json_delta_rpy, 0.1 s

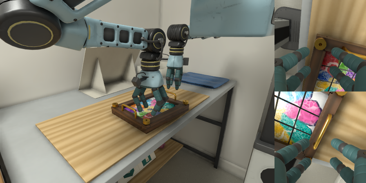R 291 -132 110, 1 0 -100, 35 -94 0, 34, tips 19 -25 131, 19 25 131, -19 25 131, -19 -24 131. L 242 100 91, 0 0 -100, 99 16 0, 34, tips 18 26 131, 19 -25 131, -19 -25 131, -19 25 131. Base. Camera -76 490 332, 65 -68 -34, -72 -69 -1

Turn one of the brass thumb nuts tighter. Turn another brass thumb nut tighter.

{"right": {"position": {"x": -9.4, "y": -1.3, "z": -0.1}, "rotation": {"roll": -0.2, "pitch": 0.1, "yaw": 12.1}, "grip": 0.31}}
